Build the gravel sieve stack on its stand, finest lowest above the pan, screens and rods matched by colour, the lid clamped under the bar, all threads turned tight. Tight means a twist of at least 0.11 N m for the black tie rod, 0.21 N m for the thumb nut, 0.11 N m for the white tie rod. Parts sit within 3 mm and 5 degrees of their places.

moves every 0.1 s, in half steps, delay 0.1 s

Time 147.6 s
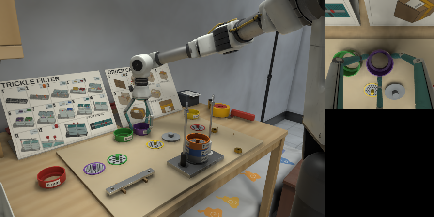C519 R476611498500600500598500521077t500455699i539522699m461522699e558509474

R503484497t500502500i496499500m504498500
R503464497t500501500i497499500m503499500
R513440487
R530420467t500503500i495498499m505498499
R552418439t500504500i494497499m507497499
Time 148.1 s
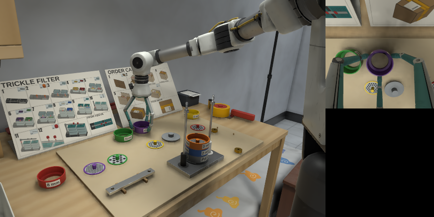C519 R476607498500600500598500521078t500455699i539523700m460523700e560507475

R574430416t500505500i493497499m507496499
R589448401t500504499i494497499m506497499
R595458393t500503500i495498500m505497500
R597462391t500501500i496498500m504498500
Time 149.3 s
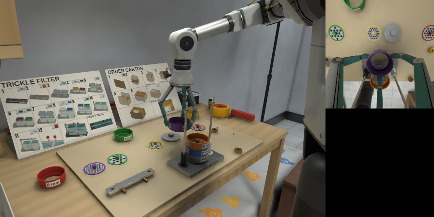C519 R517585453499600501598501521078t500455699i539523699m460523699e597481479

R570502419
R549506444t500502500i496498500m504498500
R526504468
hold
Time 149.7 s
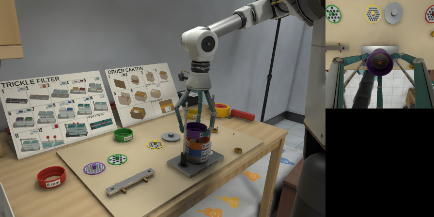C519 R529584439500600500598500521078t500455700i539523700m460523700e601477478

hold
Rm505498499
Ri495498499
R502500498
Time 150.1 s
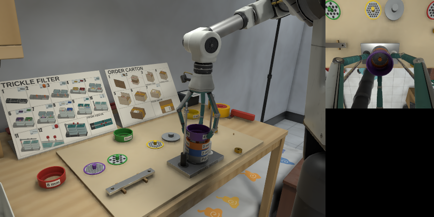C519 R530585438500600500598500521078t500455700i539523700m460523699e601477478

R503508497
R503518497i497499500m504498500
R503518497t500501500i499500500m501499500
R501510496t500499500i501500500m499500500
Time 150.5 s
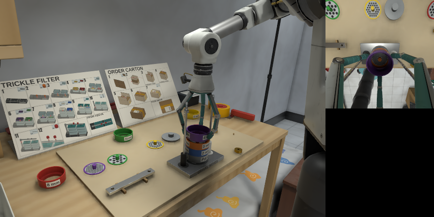C519 R530586438500600500598500521078t500455700i539523699m460523699e601477478

Rt500498500i501501500m499501500
Rt500498500i502501500m498501500
Rt500497500i502501500m498502500
Rt500494500i505503500m495503500
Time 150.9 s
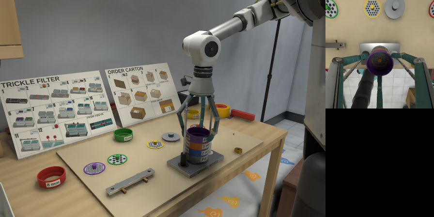C519 R531588438500600500598500521082t500453700i541524699m459524699e600478478

Rt500495500m497502500
Rm498501500
hold
hold
R502498498
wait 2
R502476498
R498456500t500503500i498499500m503499500
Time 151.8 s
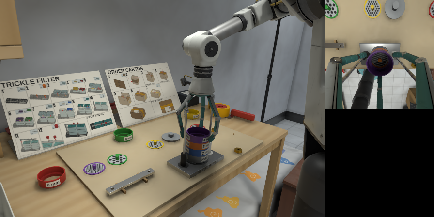C519 R530588438500600500598500521092t500448700i545526699m455526699e600478478

R481440518t500508500i493496500m507496500
R460440542t500512500i490494500m510494500
R434456566t500512500i490494500m510494500
R412474576t500512500i490494500m510494500
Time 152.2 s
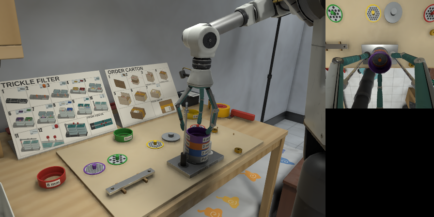C519 R528580440500600500598500521077t500455700i539523699m461522699e602475477

R393496564t500512500i490494500m510494500
R378512539t500512500i490494500m510494500
R371524502t500513500i489494500m510494500e392586509
R371532471t500505500i490494500m509495500
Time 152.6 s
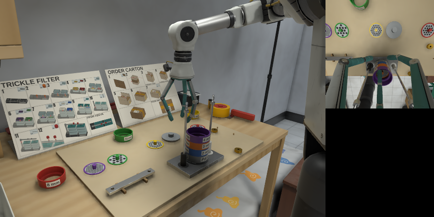C519 R513578451500600499598500521047t500471700i527515700m474515699e594483479

R375536452t500505500i496498500m504498500
R377538443
R379540441t500509498i493496498m507496498
R378540439t500501500i498499500m502499500
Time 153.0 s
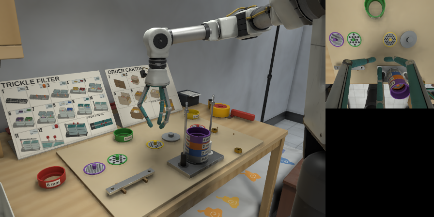C519 R492584446501600499598500521030t500480700i519511700m481511699e573498479

R378540439t500504498i493496498m506496498
R378538439t500497501i502501501m498501501
R379540441m498501501
R379540441
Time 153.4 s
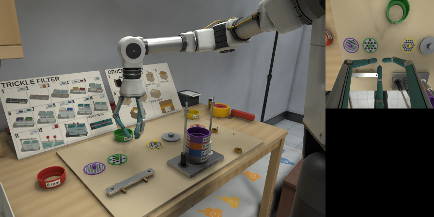C519 R472591437501600499598499521019t500484698i514508698m486508698e553509472

R380540440
R385538441t500499500
R403530450
R426522463
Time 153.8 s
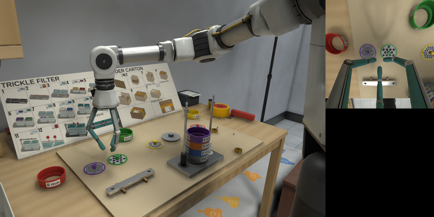C519 R452598428501600499598499521025t500481700i517510699m484509699e534516462

R458510476
hold
R495500495
hold
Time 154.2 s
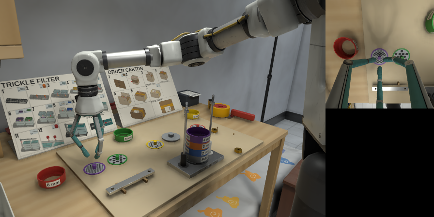C519 R442601423501600500598500521026t500480700i517510699m484509699e525518455

hold
hold
R502510498
R502522498
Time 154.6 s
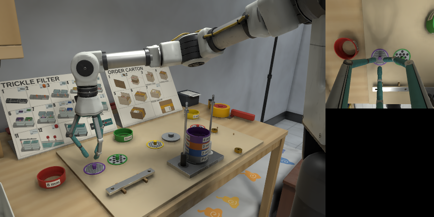C519 R442601424500600500598500521026t500480700i517510699m484509699e525518455

R503540497
R502548498t500503500i498499500m502499500
R503548497t500505500i496498500m504498500
R502542498t500505500
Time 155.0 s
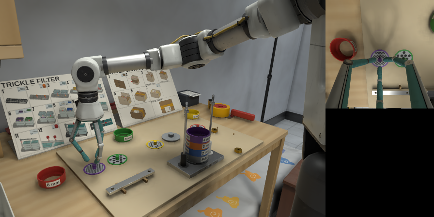C519 R442607424500600500598500521025t500481700i516509699m484509699e525520454

R502526498t500505500i496498500m504498500
R502512498t500505500i496497500m504498500
Rt500503499i496497499m504497499
Rt500507497i491495496m509495496
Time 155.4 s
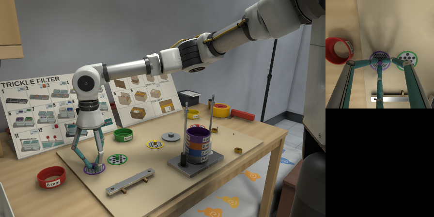C519 R442612424500600500598500521013t500488700i511507700m489507699e525522452

Rt500511496i486492494m514492494
Rm513493495
hold
Rt500505498i491495497m508495497
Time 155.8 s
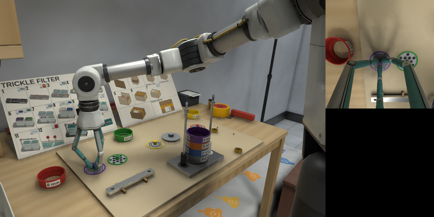C519 R442613424500600500598500521009t500490699i510506699m491506699e525522452

R502486498
R502466498
R513440503t500506498m508496497
R536420513
R567416524
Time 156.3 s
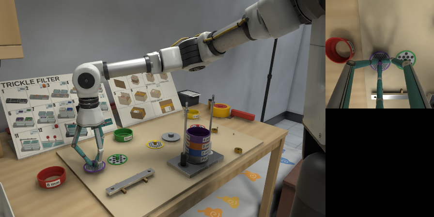C519 R442609424500600500598500521010t500489699i510506699m490505699e526521454

R596430538
R615444547
R623454549t500507498i490494496m510495497
R626456550t500508498i489493496m511494496
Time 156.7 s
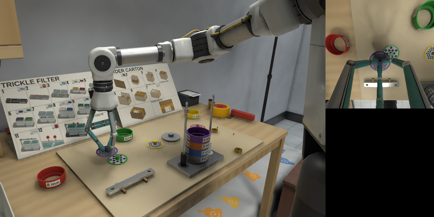C519 R455597429499600500598501521010t500489699i510506699m490506699e537515464

R628456550t500506498i491494496m508496497
R630458549
R628456550
R628458550i491495497
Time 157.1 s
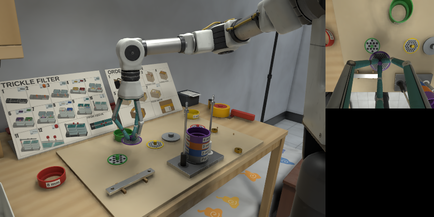C519 R475591438499600500598501521010t500489699i510506699m490506699e557508474

R626456550
R627458548
R627458546
R628460533
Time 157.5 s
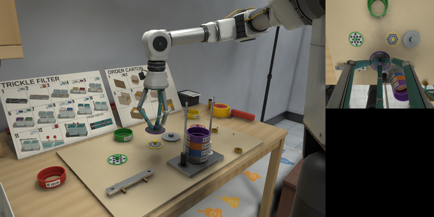C519 R495584446499600500598501521010t500489699i510506699m491506699e577496479

R631466510
R626476477
R614488440
R594498424
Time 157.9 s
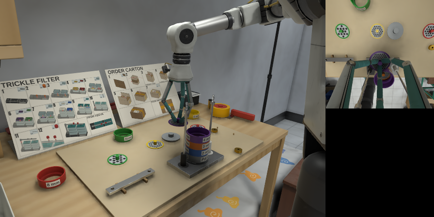C519 R516579450499600500598501521010t500489699i510506699m491506699e596481479

R570506427
R548506447e519486494
Re516496497
hold
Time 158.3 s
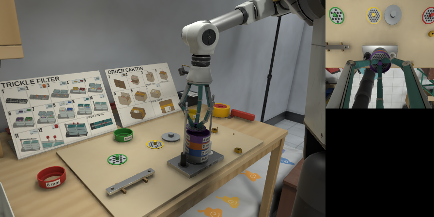C519 R529580439499600500598500521010t500489699i510506699m491506699e602475477

hold
hold
hold
R501512496
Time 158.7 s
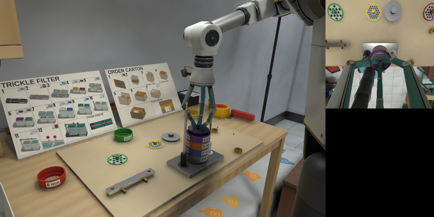C519 R530580438500600500598500521010t500489699i510506699m491506699e603475477

R503528495
R503540497
R502540498t500504499i493496497m506496498
R500528498t500501499i498499499m502499499
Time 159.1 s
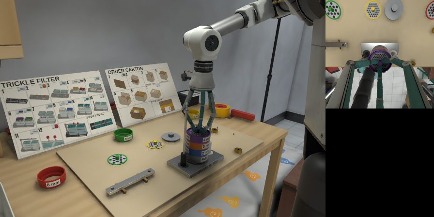C519 R531584438500600500598500521010t500489699i510506699m491506699e602476477

R502514498t500499500i501500500m499500500
R501502496t500499500i501501500m499501500
Rt500498500i502501500m498501500
Rt500498500i502501500m498501500
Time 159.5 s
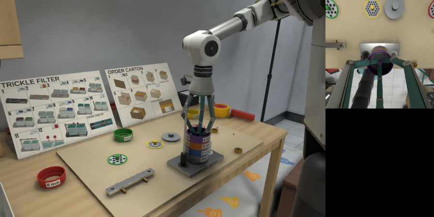C519 R531587438500600500598500521013t500488699i512507699m489507699e601478478

Rt500498500m498501500
Rt500498500i501501500m498501500
Rt500498500i501501500
R502486498
R502466498t500499501
R488448513t500493501i505503500m494503500
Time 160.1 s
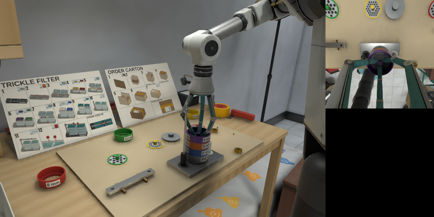C519 R530587438500600500598500521019t500484699i514508699m486508699e601478478

R467444536t500488500i510506500m489506500
R447456569t500484500i514508500m486508500
R444476598t500483500i515509500m485509500
R457496620t500483500i515509500m485509500
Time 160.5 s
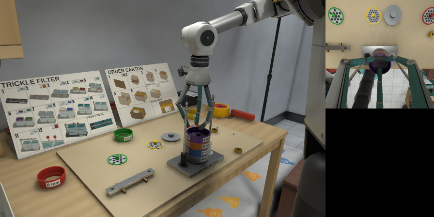C519 R526579442500600500598500521042t500472699i524514699m476514699e602476477

R482512633t500483500i515509500m485509500
R505520636t500486500i513507500m487508500
R520524637m492505500
R528526637i504502500
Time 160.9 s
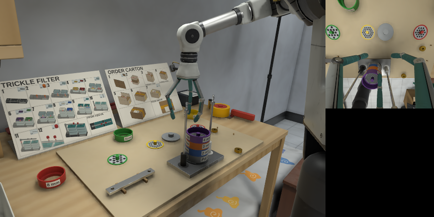C519 R522580463500600499598500521086t500450700i542525700m458525699e603475477

R530528639
R530528637
R528528637
R530528637
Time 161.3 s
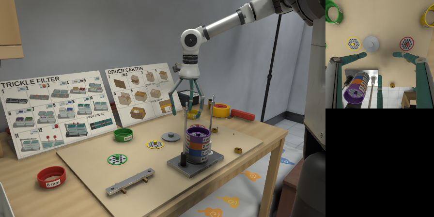C519 R526585485500600499598500521093t500447700i546526700m454527699e605472476

R530528637
R530528637
R530528637
R528528637
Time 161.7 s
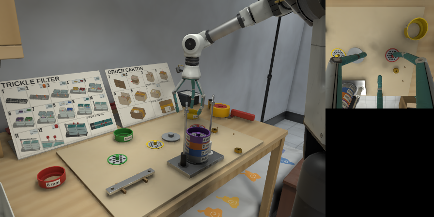C519 R530590508500600499598500521093t500447700i546526700m454527699e603475477

R528528637
R529526635
R529526635
R526522619
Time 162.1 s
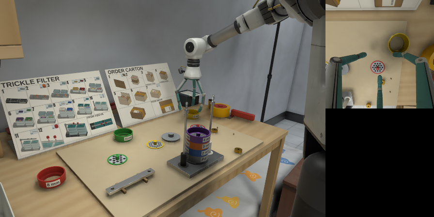C519 R535595530500600499598500521093t500447700i546526700m454527699e597482479

R521518596
R516512564
hold
hold
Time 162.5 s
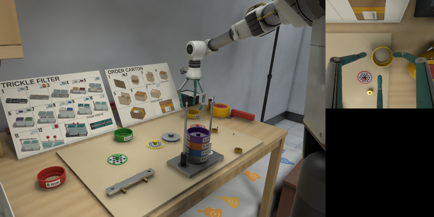C519 R538599548500600499598500521093t500447700i546526700m454527699e587493479

hold
hold
hold
R501508496
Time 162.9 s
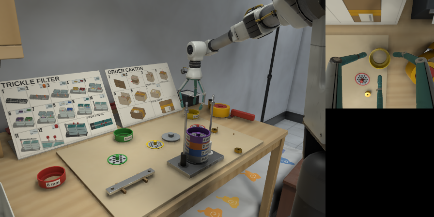C519 R539599550500600499598500521093t500447700i546526700m454527699e586494479

R501522496
R501540496
R501548496t500503500i498499500m502498500
R503548495t500505500i496498500m504497500
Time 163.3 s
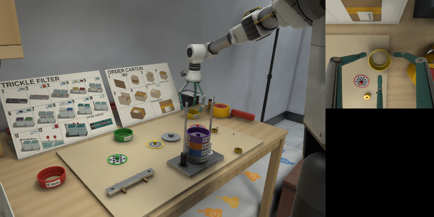C519 R539604550500600500598500521093t500447700i546526700m454527699e585496479

R503540495t500505500m504497500
R503524495t500505500i496498500m504498500
Rt500501500i498499500m502499500
Rt500510499i488493499m513493499
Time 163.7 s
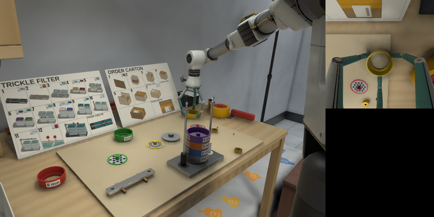C519 R539610550500600499598500521082t500453700i542524700m458524699e582501478

Rt500520496i475486495m525486495
Rt500521497i475485495m526485495
Rt500510499i486492498m514491498
Rt500504500i493495499m508494499
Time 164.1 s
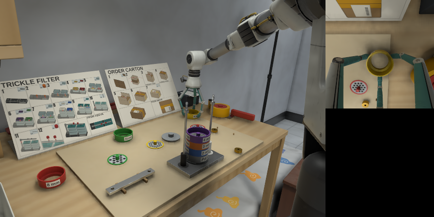C519 R539611550500600500598500521075t500457699i538522699m462523699e582501478

Rt500502500i495497499m505496499
R501484496t500502500i497499500m504498500e487500499
R501462496t500502500i497500500m503499500
R498436480t500501500i498500500m503499500
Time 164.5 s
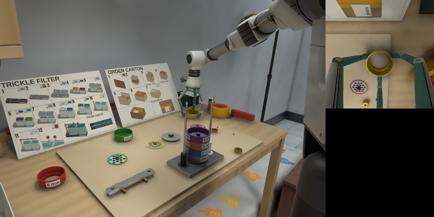C519 R539610550500600500598500521078t500455699i539523699m461523699e582501478

R491418451t500502500i496498500m504497500
R483418414t500503500i495497499m505497499
R477432384t500504500i494496499m507496499
R471448365i494497499
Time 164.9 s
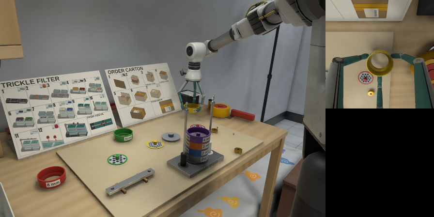C519 R537599542500600500598500521078t500455699i539523699m460523699e590490479

R469458357i495498500m506497500
R468462353t500503500i496499500m505498500
R468462353t500502500i497499500m504498500
R466462354
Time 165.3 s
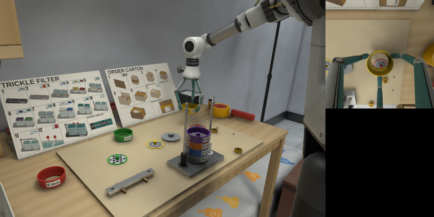C519 R532592520500600501598500521078t500455700i539523700m461523700e600479478

R468464353t500501500i497499500m503498500
R466464356t500502500
R468464355i496498499m504498499
R468462355t500503499i495497499m505497499
